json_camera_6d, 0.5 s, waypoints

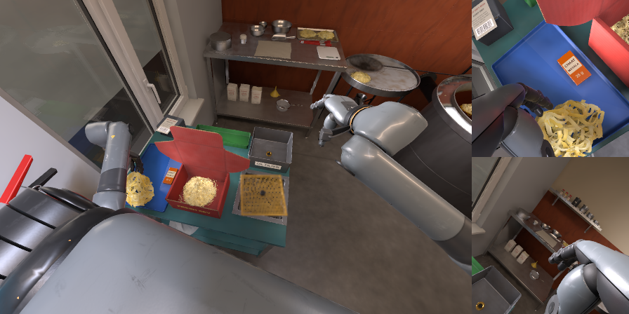R 248 -99 514, 0 27 96, 1 -96 27, 96, tips 17 -13 122, 29 106 123, 6 107 125, -18 107 121. L -450 76 749, -12 95 28, -15 26 -95, 87, tips 17 5 123, 28 -99 125, 6 -99 124, -17 -99 121. Base. Head 22 55. Camera 797, 0 -57 -82
{"right": {"position": [0.248, -0.099, 0.514], "rotation": [-1.000, -0.010, 0.007, 0.012, -0.963, 0.269], "gripper": 0.096, "thumb": [0.017, -0.013, 0.122], "index": [0.029, 0.106, 0.123], "middle": [0.006, 0.107, 0.125], "ring": [-0.018, 0.107, 0.121]}, "left": {"position": [-0.450, 0.076, 0.749], "rotation": [0.982, 0.153, -0.107, -0.145, 0.262, -0.954], "gripper": 0.087, "thumb": [0.017, 0.005, 0.123], "index": [0.028, -0.099, 0.125], "middle": [0.006, -0.099, 0.124], "ring": [-0.017, -0.099, 0.121]}, "base": [0.000, 0.000, 0.000], "head": [0.382, 0.959]}

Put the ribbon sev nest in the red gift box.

{"right": {"position": [0.248, -0.099, 0.514], "rotation": [-1.000, -0.010, 0.006, 0.012, -0.963, 0.269], "gripper": 0.096, "thumb": [0.017, -0.013, 0.122], "index": [0.029, 0.106, 0.124], "middle": [0.006, 0.107, 0.125], "ring": [-0.018, 0.107, 0.121]}, "left": {"position": [-0.454, 0.080, 0.717], "rotation": [0.982, 0.149, -0.112, -0.138, 0.171, -0.976], "gripper": 0.069, "thumb": [0.017, -0.008, 0.125], "index": [0.028, -0.092, 0.126], "middle": [0.006, -0.094, 0.125], "ring": [-0.017, -0.090, 0.121]}, "base": [0.000, 0.000, 0.000], "head": [0.382, 0.959]}
